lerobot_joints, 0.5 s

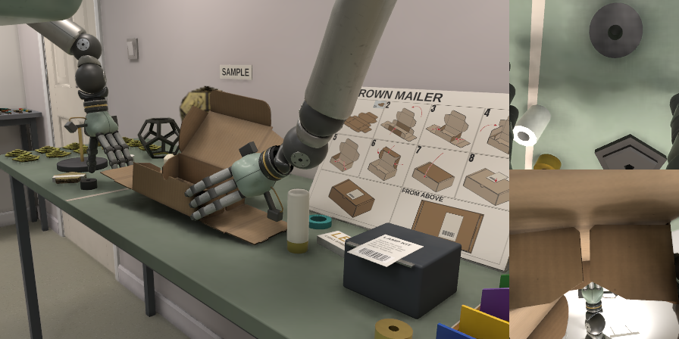R joints 57 66 -116 103 -5 27 -57, 358 -169 59, 6 85 -52, -100 7 0, 126, tips 0 -81 141, 23 76 146, 0 67 145, -23 66 146. L joints 82 55 -121 108 -48 -9 43, 418 267 49, -1 -16 -99, 7 99 -16, 126, tips 0 75 145, 23 -74 146, 0 -74 147, -23 -74 146. Torso joints 873. Base. Camera -326 -729 322, 80 56 -23, 57 -82 0
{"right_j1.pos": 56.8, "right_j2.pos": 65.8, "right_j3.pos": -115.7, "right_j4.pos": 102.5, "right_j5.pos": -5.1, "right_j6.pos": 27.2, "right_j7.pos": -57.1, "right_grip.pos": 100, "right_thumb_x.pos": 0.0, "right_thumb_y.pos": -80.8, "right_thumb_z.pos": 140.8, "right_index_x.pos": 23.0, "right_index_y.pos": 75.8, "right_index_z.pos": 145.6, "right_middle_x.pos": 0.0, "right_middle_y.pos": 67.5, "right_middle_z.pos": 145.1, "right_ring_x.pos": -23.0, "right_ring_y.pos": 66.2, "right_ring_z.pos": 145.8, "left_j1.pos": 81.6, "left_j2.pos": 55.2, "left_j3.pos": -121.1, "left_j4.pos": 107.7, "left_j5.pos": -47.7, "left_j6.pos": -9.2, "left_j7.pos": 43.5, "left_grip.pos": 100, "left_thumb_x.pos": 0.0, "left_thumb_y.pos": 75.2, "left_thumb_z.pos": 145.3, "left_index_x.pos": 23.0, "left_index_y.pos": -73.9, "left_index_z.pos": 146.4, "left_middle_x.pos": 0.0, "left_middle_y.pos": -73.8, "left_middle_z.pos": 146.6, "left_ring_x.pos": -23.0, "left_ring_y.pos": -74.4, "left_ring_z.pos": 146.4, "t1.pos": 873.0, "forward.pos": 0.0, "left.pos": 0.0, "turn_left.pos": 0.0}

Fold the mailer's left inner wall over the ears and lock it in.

{"right_j1.pos": 56.8, "right_j2.pos": 65.7, "right_j3.pos": -115.7, "right_j4.pos": 102.5, "right_j5.pos": -5.0, "right_j6.pos": 27.3, "right_j7.pos": -57.1, "right_grip.pos": 92, "right_thumb_x.pos": 0.0, "right_thumb_y.pos": -69.9, "right_thumb_z.pos": 145.4, "right_index_x.pos": 23.0, "right_index_y.pos": 76.1, "right_index_z.pos": 145.3, "right_middle_x.pos": 0.0, "right_middle_y.pos": 58.8, "right_middle_z.pos": 147.0, "right_ring_x.pos": -23.0, "right_ring_y.pos": 54.5, "right_ring_z.pos": 148.2, "left_j1.pos": 81.6, "left_j2.pos": 55.0, "left_j3.pos": -121.0, "left_j4.pos": 107.6, "left_j5.pos": -47.8, "left_j6.pos": -9.2, "left_j7.pos": 43.7, "left_grip.pos": 100, "left_thumb_x.pos": 0.0, "left_thumb_y.pos": 75.1, "left_thumb_z.pos": 145.4, "left_index_x.pos": 23.0, "left_index_y.pos": -73.8, "left_index_z.pos": 146.5, "left_middle_x.pos": 0.0, "left_middle_y.pos": -73.0, "left_middle_z.pos": 146.8, "left_ring_x.pos": -23.0, "left_ring_y.pos": -74.2, "left_ring_z.pos": 146.1, "t1.pos": 873.0, "forward.pos": 0.0, "left.pos": 0.0, "turn_left.pos": 0.0}
